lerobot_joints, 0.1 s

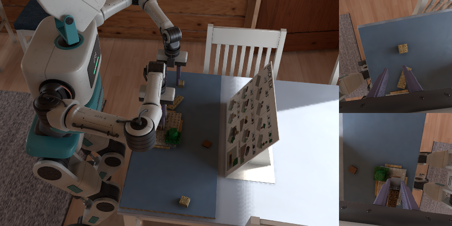R joints 94 24 -93 113 -87 87 5, 370 -50 136, 0 0 -100, -99 12 0, 30. L joints 92 54 -101 113 -92 81 -38, 419 235 85, 0 0 -100, 99 -12 0, 45. Torso joints 303. Base. Camera 438 -1028 1224, -1 68 -73, 100 3 1
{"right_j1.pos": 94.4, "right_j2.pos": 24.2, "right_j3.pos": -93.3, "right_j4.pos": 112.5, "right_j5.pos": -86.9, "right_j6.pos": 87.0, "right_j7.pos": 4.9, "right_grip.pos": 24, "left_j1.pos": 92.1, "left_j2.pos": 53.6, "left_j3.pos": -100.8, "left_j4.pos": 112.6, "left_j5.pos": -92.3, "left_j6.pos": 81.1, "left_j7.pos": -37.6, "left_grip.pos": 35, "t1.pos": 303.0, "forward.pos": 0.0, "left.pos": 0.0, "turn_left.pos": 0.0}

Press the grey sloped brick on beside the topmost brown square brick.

{"right_j1.pos": 94.3, "right_j2.pos": 24.2, "right_j3.pos": -93.4, "right_j4.pos": 112.5, "right_j5.pos": -87.1, "right_j6.pos": 86.9, "right_j7.pos": 5.0, "right_grip.pos": 0, "left_j1.pos": 92.1, "left_j2.pos": 53.6, "left_j3.pos": -100.8, "left_j4.pos": 112.6, "left_j5.pos": -92.3, "left_j6.pos": 81.1, "left_j7.pos": -37.6, "left_grip.pos": 35, "t1.pos": 303.0, "forward.pos": 0.0, "left.pos": 0.0, "turn_left.pos": 0.0}
